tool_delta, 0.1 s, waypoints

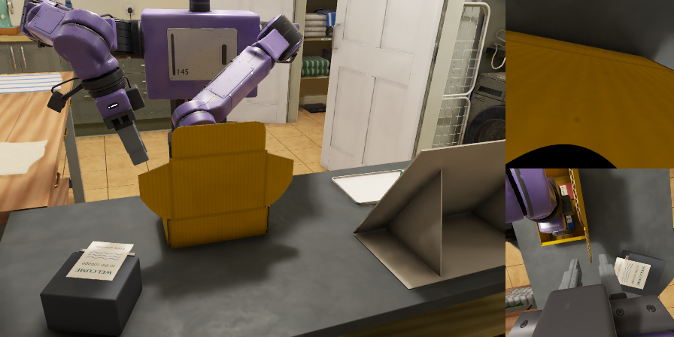R -200 297 699, 30 95 8, 31 -2 -95, 30. L -109 480 799, 0 100 1, -95 0 -30, 78. Base. Camera 521, 1 42 91, 100 -3 0

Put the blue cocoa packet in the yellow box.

R500500501501500501500 L499500517500501500496 B500500500
